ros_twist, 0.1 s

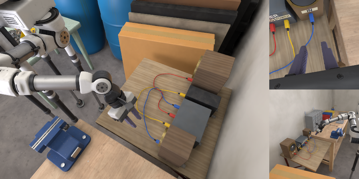R 712 -268 146, 51 -14 -85, -26 -97 0, 30. Camera 810 -495 735, -20 53 -82, 96 27 -6

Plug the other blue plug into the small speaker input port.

finished: true
